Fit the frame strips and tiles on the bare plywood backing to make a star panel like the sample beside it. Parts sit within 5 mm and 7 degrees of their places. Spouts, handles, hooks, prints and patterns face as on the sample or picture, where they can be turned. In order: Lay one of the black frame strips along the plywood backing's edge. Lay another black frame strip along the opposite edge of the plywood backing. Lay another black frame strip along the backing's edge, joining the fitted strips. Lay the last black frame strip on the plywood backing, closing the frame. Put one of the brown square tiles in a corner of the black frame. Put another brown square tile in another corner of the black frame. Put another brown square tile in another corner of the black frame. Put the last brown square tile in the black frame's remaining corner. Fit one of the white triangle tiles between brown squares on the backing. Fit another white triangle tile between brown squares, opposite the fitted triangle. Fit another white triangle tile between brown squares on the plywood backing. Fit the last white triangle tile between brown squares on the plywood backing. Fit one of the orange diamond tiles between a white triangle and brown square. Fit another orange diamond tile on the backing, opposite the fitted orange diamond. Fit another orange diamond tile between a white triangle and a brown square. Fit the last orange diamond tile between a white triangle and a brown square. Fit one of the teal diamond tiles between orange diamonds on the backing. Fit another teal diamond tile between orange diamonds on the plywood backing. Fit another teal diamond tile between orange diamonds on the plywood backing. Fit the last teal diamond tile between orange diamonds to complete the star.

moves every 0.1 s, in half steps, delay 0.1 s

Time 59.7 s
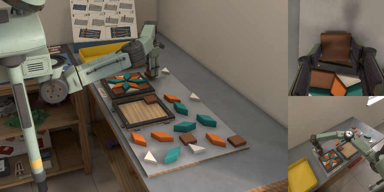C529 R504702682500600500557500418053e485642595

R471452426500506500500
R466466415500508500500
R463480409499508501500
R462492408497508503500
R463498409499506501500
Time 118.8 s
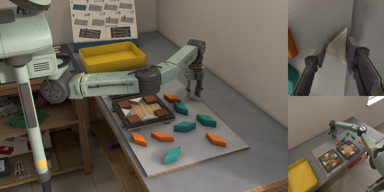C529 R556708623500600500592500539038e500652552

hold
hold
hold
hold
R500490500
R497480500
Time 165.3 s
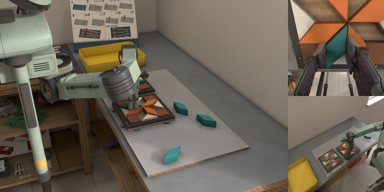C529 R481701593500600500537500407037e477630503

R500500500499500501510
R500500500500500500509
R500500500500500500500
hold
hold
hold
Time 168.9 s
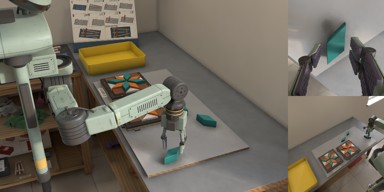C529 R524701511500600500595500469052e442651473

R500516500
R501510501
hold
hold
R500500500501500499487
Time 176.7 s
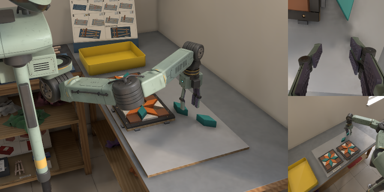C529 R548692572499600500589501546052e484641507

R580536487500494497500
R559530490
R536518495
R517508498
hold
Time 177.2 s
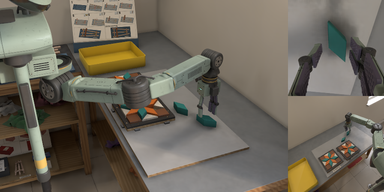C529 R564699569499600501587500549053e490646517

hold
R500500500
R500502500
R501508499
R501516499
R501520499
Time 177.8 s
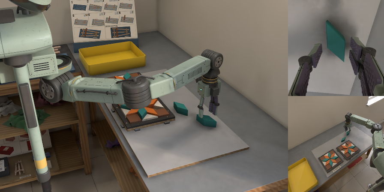C529 R564699569500600500587500549052e490646517

R500520500500500500490
R500514500
R500510500
hold
hold
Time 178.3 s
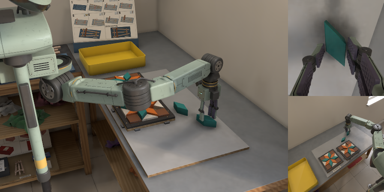C529 R564704569500600500587500549042e490648517

R500500500500500500487
hold
hold
hold
hold
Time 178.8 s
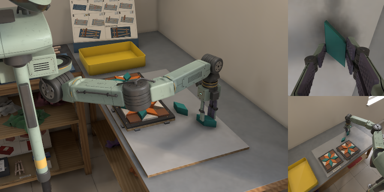C529 R564704569500600500587500549038e490648517

hold
hold
hold
R500490500
R499478501
R487460506499494499500
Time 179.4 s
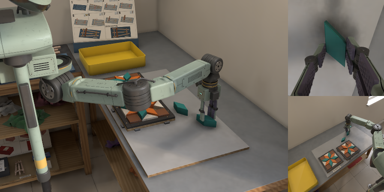C529 R564703569500600500587500549037e490648517

R468450513500490500500
R442452523500482500500
R419462533499474501500
R406476539499468501500
R400486542500468503500
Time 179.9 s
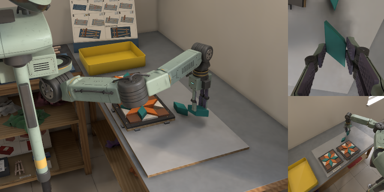C529 R552692574501600500580499560037e487642512

R400494542500468503500
R396498543500466503500
R400500542501466501500
R400502542503468503500
R408502538501470504500
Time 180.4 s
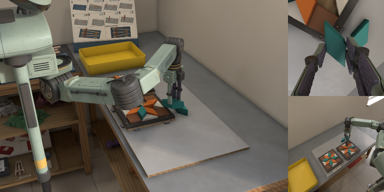C529 R525690585501600499558500581037e482640506

R423502532500474503500
R444504524501480501500
R467504514501490501500
R485502508
R496500504500498500500
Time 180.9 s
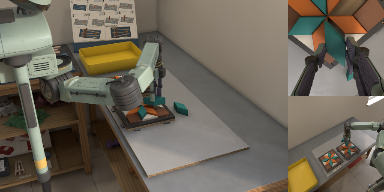C529 R507691592500600500541500591037e482640506

R500500500
hold
hold
hold
R500502500
R500506500
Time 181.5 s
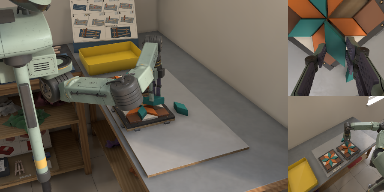C529 R507691592500600500540500592037e482640506

R500510503
R500512503
R500512500
R500510500
R500510500
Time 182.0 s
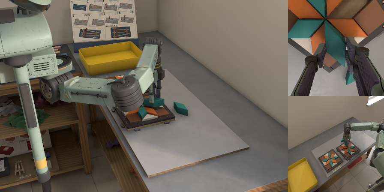C529 R507694593500600500540500592037e483641506

R500510500
R500510500
R500510500
R500510500
R500510500
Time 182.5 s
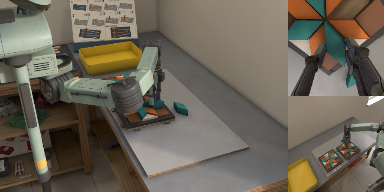C529 R507696593500600500540500592037e483643506

R500510500
R500510500
R500510500
R500512500
R500510500
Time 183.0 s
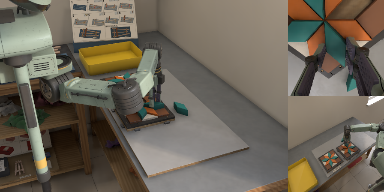C529 R507699593500600500540500592037e483644505

R500508500
R500506500
hold
hold
R500502500500500500510
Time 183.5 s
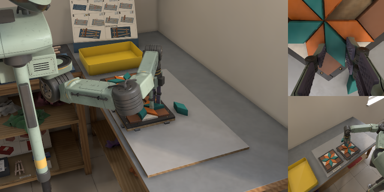C529 R507701593500600500540500592037e483645505

R500500500500500500509
hold
hold
hold
hold
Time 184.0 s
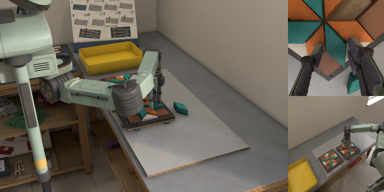C529 R507701593500600500540500592047e483645505

hold
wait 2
R500494500
R500486500500500500506
R503480500
R511478501
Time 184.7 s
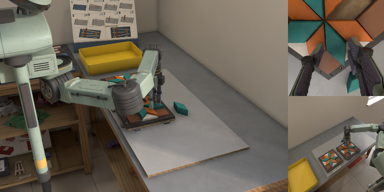C529 R507699593500600500540500592047e483644505

R534484502500504500500
R559492506500508500500
R583496508500510500500
R594500509500512500500
R592504509500512500500
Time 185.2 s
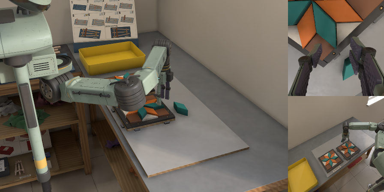C529 R519696594500600500544500590053e486643510

R582508507499510499500
R558508504499506499500
R535506503
R515504502500502497500
hold
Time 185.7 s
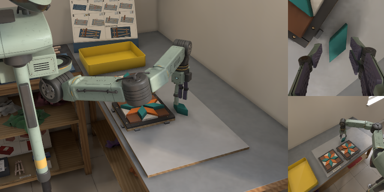C529 R537697595499600500551501586053e491644519

R500500500
hold
R500502500
R500510500
R500520500
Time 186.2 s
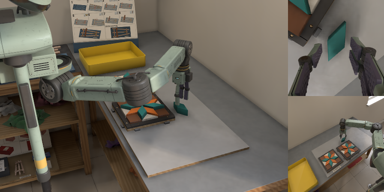C529 R537697595500600500551500586052e491644519

R500524500
R500524500500498500490
R500518500
R500512500500500500500
hold
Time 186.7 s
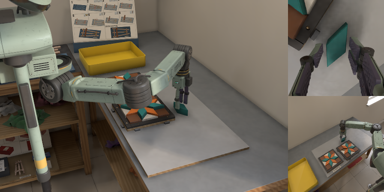C529 R538703595500600500551500586045e491647518

R500502500
R500500500500500500487
hold
hold
hold
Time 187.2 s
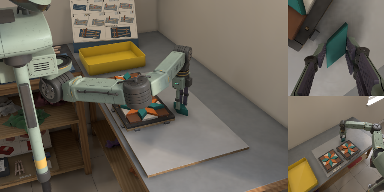C529 R538704595500600500551500586038e491647518

hold
hold
hold
hold
R500490500
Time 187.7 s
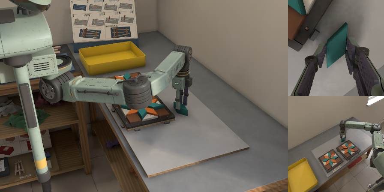C529 R538704595500600500551500586037e491647518

R499478501
R490458504500504500500
R477444505500510500500
R456444511500520500500
R438454515500528500500
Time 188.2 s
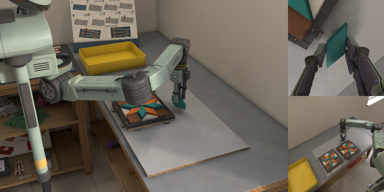C529 R534694596500600500555500583037e490643518

R427466518500532500500
R424478518501532501500
R421490517500532503500
R423498519500534503500e493490493
R424502520501534501500
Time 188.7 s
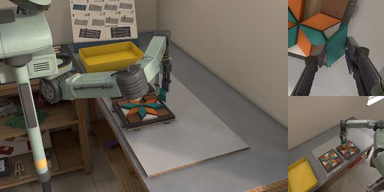C529 R514687601500600500577500563037e487635515

R425504519501532501500
R430508518500530500500
R441514516500526500500
R458514511500518503500
R473510506500510503500
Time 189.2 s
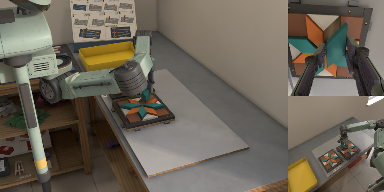C529 R496690605501600500592499540037e486632516

R489504502501506501500
R496502501
R500500500500500500500
hold
hold
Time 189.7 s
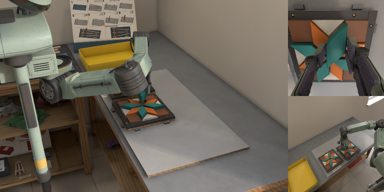C529 R493691606500600500593500537037e486632516

R501504499
R501508499
R500510500
R501510501
R501512501
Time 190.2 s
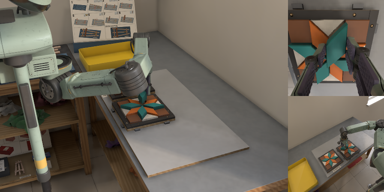C529 R494692606500600500593500537037e486632516

R500510500
R500510500
R500510500
R500512500
R500512500
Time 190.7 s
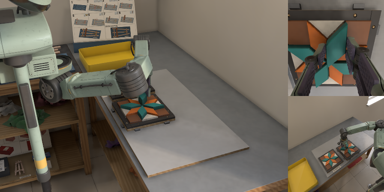C529 R494695606500600500593500537037e487633516

R500510500
R500510500
R500510500
R500510500
R500510500
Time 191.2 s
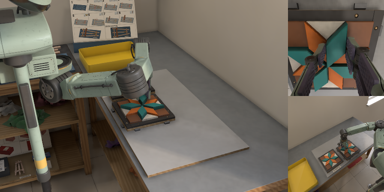C529 R494698606500600500593500537037e487635516

R500510500
R500510500
R500508500500498500500
hold
R500502500
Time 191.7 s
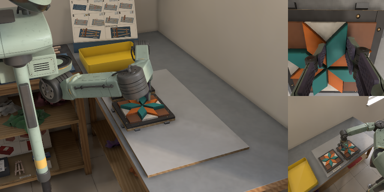C529 R494701606500600500593500538037e487636516

hold
hold
R500500500500500500510
R500500500500500500509
hold
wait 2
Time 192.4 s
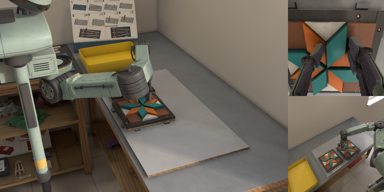C529 R494701606500600500593500538046e487636516

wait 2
R500486500
R500468500500500500540
R500444497500500500540
R502424490500500500540
R506412473500500500540
